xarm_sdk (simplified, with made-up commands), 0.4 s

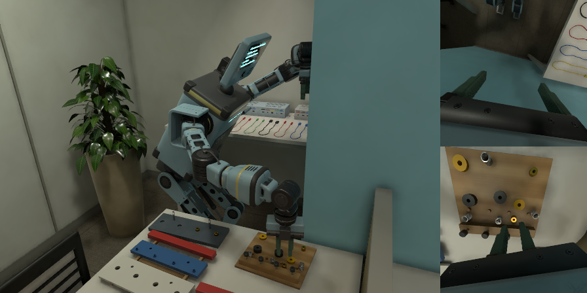R 573 -596 826, 0 1 -100, 97 23 0, 24. L 476 166 1146, 0 0 -100, 0 100 0, 110. Base. Camera 765 -1444 1547, -39 84 -38, 91 41 -5
right.set_servo_cartesian([572.8, -595.8, 825.6, 179.8, -0.3, 103.2])
right.set_gripper_position(185)
left.set_servo_cartesian([476.3, 165.9, 1145.9, 180.0, 0.0, -180.0])
left.set_gripper_position(850)
base.move(0.0, 0.0, 0.0)

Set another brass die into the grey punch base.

right.set_servo_cartesian([572.7, -595.9, 811.7, 179.7, -0.2, 103.2])
left.set_servo_cartesian([476.3, 165.9, 1145.8, 180.0, 0.0, -180.0])
base.move(-0.1, 0.0, 0.0)
